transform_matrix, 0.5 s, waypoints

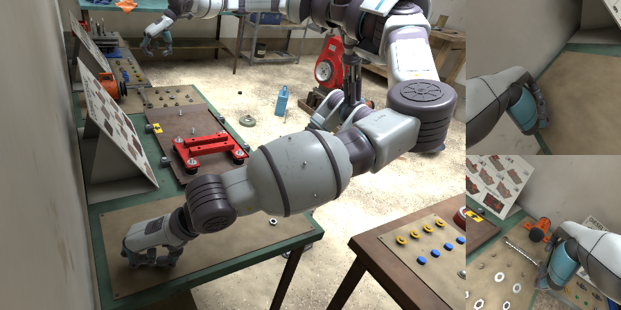R 646 -462 178, 0 0 -100, 100 9 0, 23, tips 24 28 133, 25 88 135, 9 54 93. L 899 445 7, 0 0 -100, -91 41 0, 5, tips 24 -39 133, 27 -74 135, 8 -54 82. Base. Camera 979 856 608, -42 -70 -57, -89 44 12
right matrix: -0.093 0.996 0.003 0.646 0.996 0.093 -0.005 -0.462 -0.005 0.003 -1.000 0.178; gripper: 0.023; thumb: 0.024 0.028 0.133; index: 0.025 0.088 0.135; middle: 0.009 0.054 0.093
left matrix: -0.413 -0.911 0.000 0.899 -0.911 0.413 0.001 0.445 -0.001 0.000 -1.000 0.007; gripper: 0.005; thumb: 0.024 -0.039 0.133; index: 0.027 -0.074 0.135; middle: 0.008 -0.054 0.082
base: 0.000 0.000 0.000

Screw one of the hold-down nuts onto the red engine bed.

right matrix: -0.093 0.996 0.004 0.646 0.996 0.093 -0.005 -0.462 -0.005 0.003 -1.000 0.178; index: 0.025 0.089 0.135; middle: 0.009 0.054 0.092
left matrix: -0.423 -0.906 -0.002 0.863 -0.906 0.423 0.002 0.392 -0.001 0.003 -1.000 0.030; gripper: 0.000; thumb: 0.024 -0.042 0.132; index: 0.027 -0.071 0.134; middle: 0.008 -0.054 0.081
